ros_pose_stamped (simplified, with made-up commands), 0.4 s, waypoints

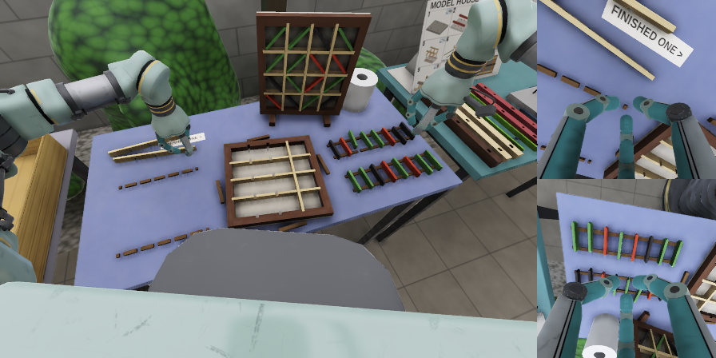R 552 -347 178, 0 0 -100, 0 100 0, 20, tips 0 -18 147, 16 9 146, -16 9 146. L 523 288 70, 1 -1 -100, 99 -16 1, 21, tips 0 19 147, 16 -9 147, -16 -10 147. Base. Camera 96 5 598, 54 4 -84, 7 -100 0
right_pose: {position: {x: 0.5525, y: -0.3475, z: 0.1779}, orientation: {x: 0.000, y: -1.000, z: -0.001, w: 0.001}}
right_gripper: {position: 0.0201}
right_thumb: {thumb_x: 0.0000, thumb_y: -0.0184, thumb_z: 0.1468}
right_index: {index_x: 0.0156, index_y: 0.0087, index_z: 0.1462}
right_middle: {middle_x: -0.0156, middle_y: 0.0087, middle_z: 0.1462}
left_pose: {position: {x: 0.5234, y: 0.2878, z: 0.0703}, orientation: {x: 0.763, y: 0.647, z: 0.002, w: 0.006}}
left_gripper: {position: 0.0214}
left_thumb: {thumb_x: 0.0000, thumb_y: 0.0185, thumb_z: 0.1466}
left_index: {index_x: 0.0162, index_y: -0.0093, index_z: 0.1471}
left_middle: {middle_x: -0.0163, middle_y: -0.0096, middle_z: 0.1471}
base: {forward: 0.0000, left: 0.0000, turn_left: 0.000}

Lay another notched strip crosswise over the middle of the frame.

right_pose: {position: {x: 0.5525, y: -0.3469, z: 0.1780}, orientation: {x: 0.000, y: -1.000, z: -0.001, w: 0.001}}
right_gripper: {position: 0.0196}
right_thumb: {thumb_x: 0.0000, thumb_y: -0.0177, thumb_z: 0.1460}
right_index: {index_x: 0.0159, index_y: 0.0090, index_z: 0.1463}
right_middle: {middle_x: -0.0159, middle_y: 0.0090, middle_z: 0.1463}
left_pose: {position: {x: 0.5353, y: 0.4160, z: 0.0472}, orientation: {x: 0.604, y: 0.797, z: 0.000, w: -0.001}}
left_gripper: {position: 0.0210}
left_thumb: {thumb_x: 0.0000, thumb_y: 0.0180, thumb_z: 0.1461}
left_index: {index_x: 0.0161, index_y: -0.0094, index_z: 0.1471}
left_middle: {middle_x: -0.0155, middle_y: -0.0092, middle_z: 0.1465}
base: {forward: 0.0003, left: -0.0001, turn_left: 0.000}
